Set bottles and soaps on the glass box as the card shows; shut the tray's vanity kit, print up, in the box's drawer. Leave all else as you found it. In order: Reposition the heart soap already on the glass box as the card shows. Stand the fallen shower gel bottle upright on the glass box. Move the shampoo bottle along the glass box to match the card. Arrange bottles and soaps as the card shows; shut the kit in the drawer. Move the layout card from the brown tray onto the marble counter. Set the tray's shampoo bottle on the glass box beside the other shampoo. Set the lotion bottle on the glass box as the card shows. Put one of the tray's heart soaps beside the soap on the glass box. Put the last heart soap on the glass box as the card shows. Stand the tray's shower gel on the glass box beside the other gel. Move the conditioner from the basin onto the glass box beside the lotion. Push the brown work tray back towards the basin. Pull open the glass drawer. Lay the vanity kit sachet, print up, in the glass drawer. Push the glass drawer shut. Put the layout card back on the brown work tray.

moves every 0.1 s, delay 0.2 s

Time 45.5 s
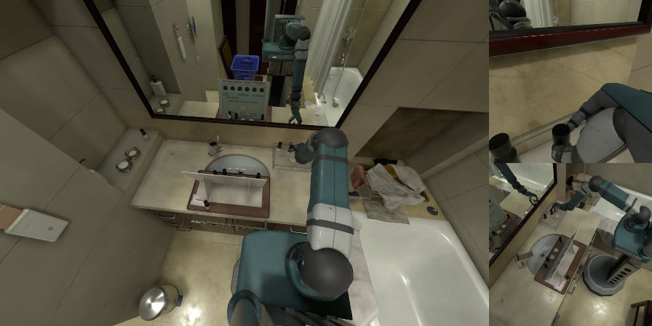C555 R578711425462576552581500558010t515528624i515564625m506544572e566597335 E508555

R499499500496497497500
R500499500498498498500i500499500
Rt500499500i500501500
Rt500496500i500504500
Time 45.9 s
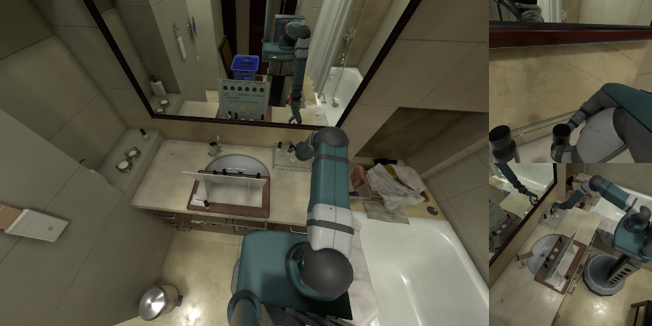C555 R578711425464582545578500563010t515528624i515564625m506544572e566596334 E508555

Rt500494500i500506500
R500500500t500491500i500510500m500500501
Rt500494500m500500502
hold
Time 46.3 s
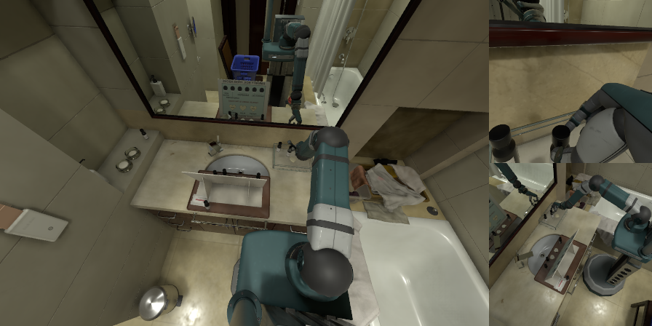C555 R578710425464582544577500563017t515524624i516568625m506544572e566596334 E508555

hold
Rm500500501
hold
hold
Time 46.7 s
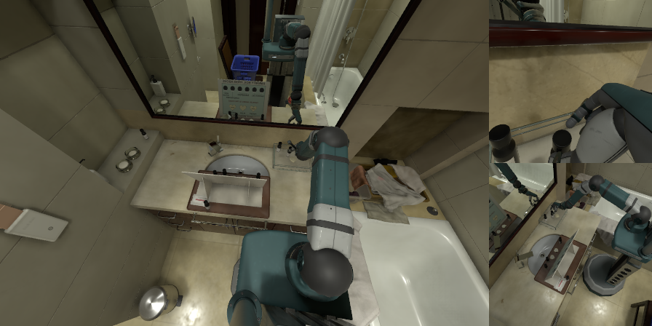C555 R578711425464582544577500563025t515519624i515574625m506544574e566596334 E508555

R500499501498498498500
R499498501495495496500
R498497501492491492500
R498497502489487489500
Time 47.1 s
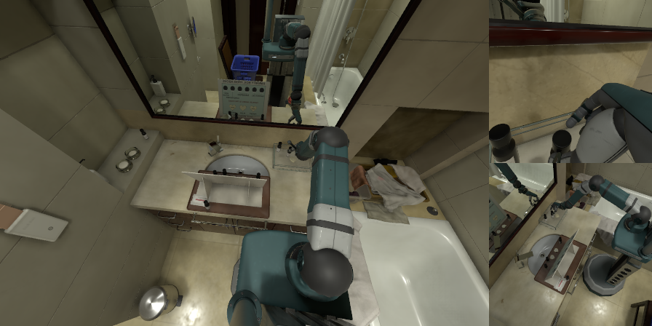C555 R578710425465584542576500565025t515519624i515574625m506543574e565595334 E508555

R498497502488484487500
R497496502489482487500
R497496502490481486500
R497497501491480486500
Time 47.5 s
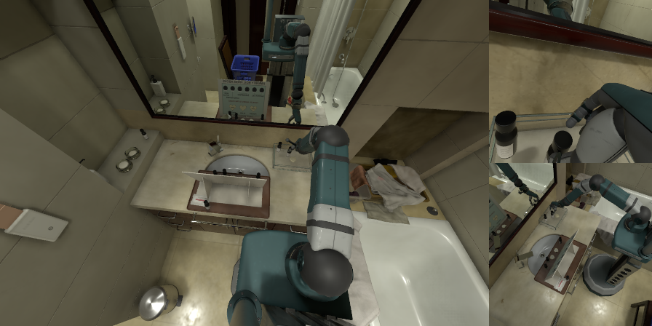C555 R578710425472594522561500579025t515519624i515574625m506543574e564594334 E508555

R497498501493481487500
R497498501495483488500t501505500i500495500
R497499500497486491500
R498499500498491494500
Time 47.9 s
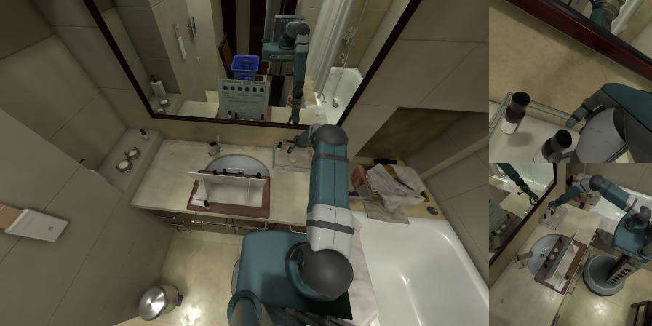C555 R577709425490599504534500594024t515519624i516574625m506543574e563594334 E508555

R499499500499495497500t500504500i500495500
Rt500503500i500495500
Rt500503500
Rt500504500i500495500
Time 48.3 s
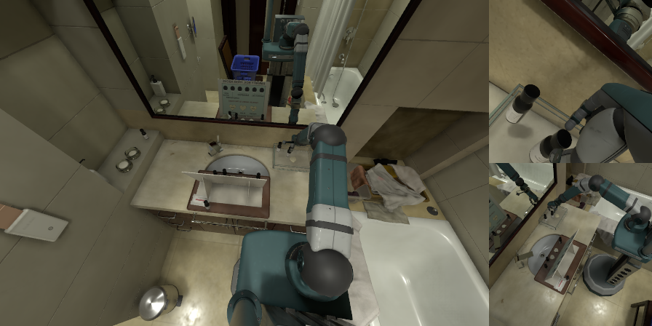C555 R577708425496600501525500597015t515525624i516567625m507543574e563594335 E508555

Ri500495500
Rt500504500i500495500
Rt499500500i500498500
Rt500501499i500499499m500500499
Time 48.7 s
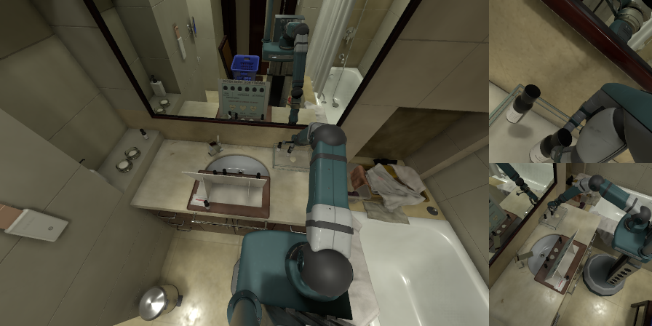C555 R577708425496600501526500597011t515527624i516563626m507543574e563594335 E508555

hold
Rm500500498
Rt500502500
hold
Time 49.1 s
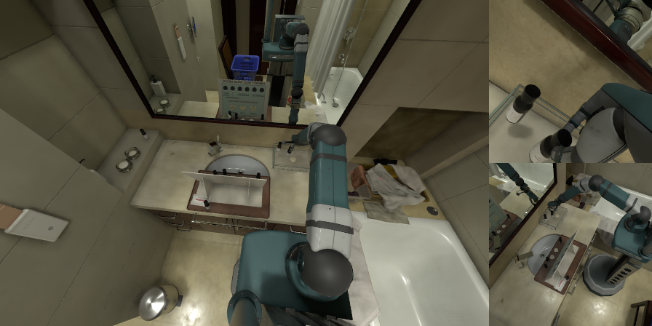C555 R577708425496600501526500597011t515527624i516563625m507544573e563594334 E508555

hold
R500500500500503502500
R501500500501507505500
R502501499503511508500
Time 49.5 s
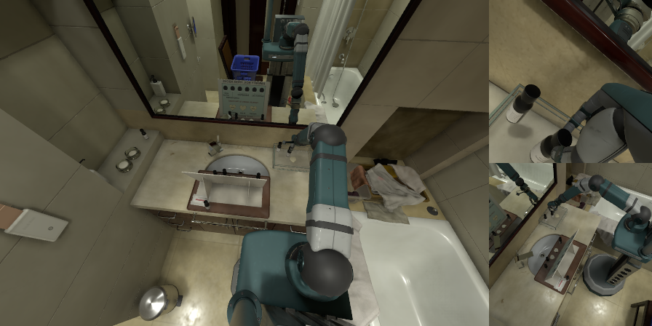C555 R577708425495600501527500596011t515527624i515563625m507544572e563594335 E508555

R502501498505515510500
R502501498506517512500
R502502498507519513500
R502502498509519514500
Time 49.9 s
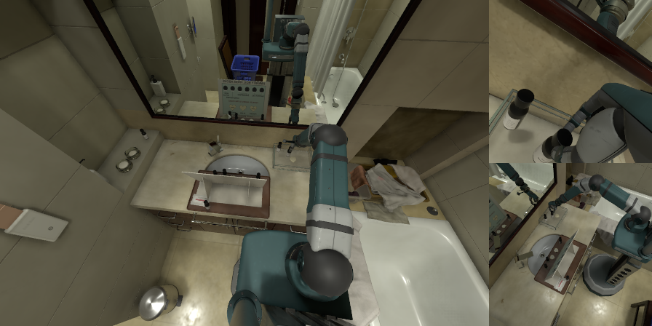C555 R577709425484598508543500590011t515527624i516563625m507544572e564593334 E508555

R502503497510518514500
R502502497510516512500
R502502497509514511500
R502502498508510508500
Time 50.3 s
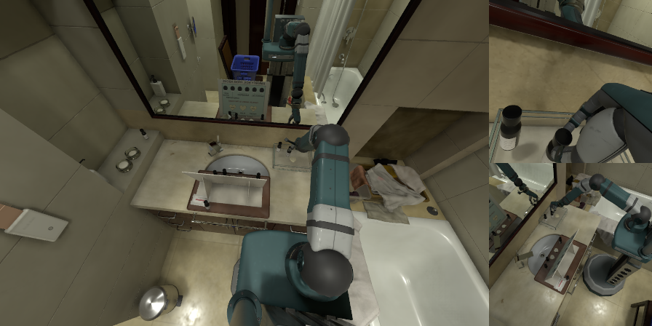C555 R577709425470591527566500575011t515527624i516563625m507544572e565593334 E508555

R501500498505506505500
R502492498503503502500
R501484500501501501500
R496483512500499500500
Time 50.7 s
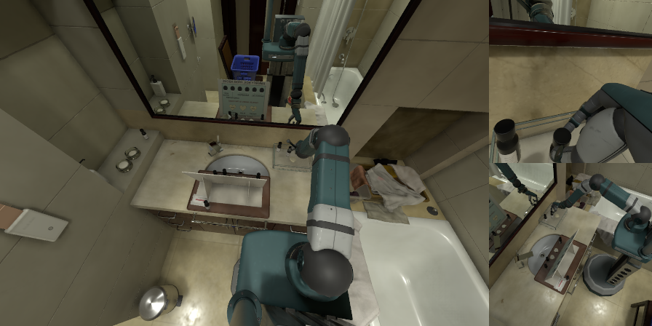C555 R577709424465585540575500566011t515527624i516563625m507544572e565592334 E508555

R489489525500497500500
R485499532500497500500
R485506531500497500500
R488508524500497500500
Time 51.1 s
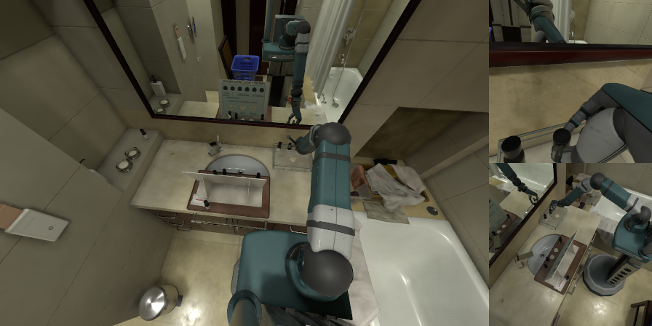C555 R575703431464584540574500568011t515527624i516563625m507544572e563594335 E508555

R492506517
R496503509
hold
R500500500
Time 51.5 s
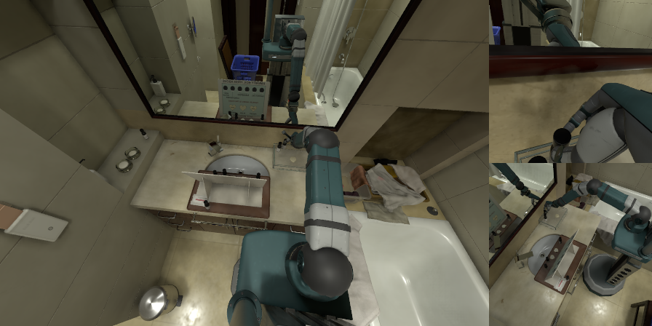C555 R570706440462584538571501570011t515527624i516563625m507544572e561601337 E508555

hold
hold
R500501504499498498500
R500502507497496497500
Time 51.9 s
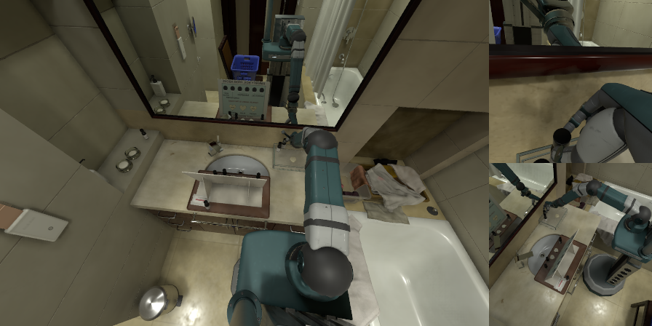C555 R570707440462584538571500570011t515527624i516563625m507544572e561602337 E508555

R500504510496495496500
R500505509496495496500
R501506505
R502506502499499499500t501501500
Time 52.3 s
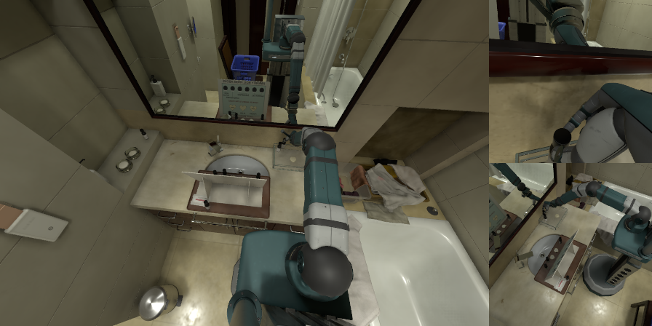C555 R570708443464588532567500574011t515527624i516563625m507544572e560606337 E508555

R502504500t500501500i500499500
Rt500499500i500501500
R501501500t499497500i500504500
Rt500494500i500506500
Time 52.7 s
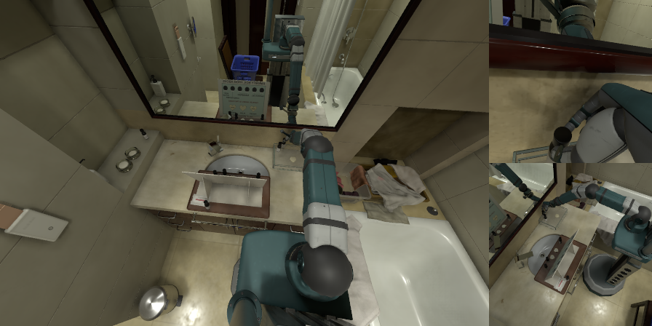C555 R570710444465589530566500575011t516527624i516563625m507544572e561609338 E508555

Rt500494500i500508500m500500501
Rt500497500
Rm500500502
hold
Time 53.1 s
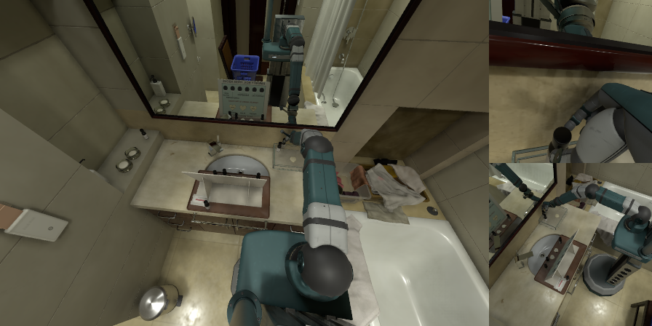C555 R571710444465589530566500575020t515521624i516570625m507544573e561609338 E508555

hold
hold
R503495497
R506489493500501500500
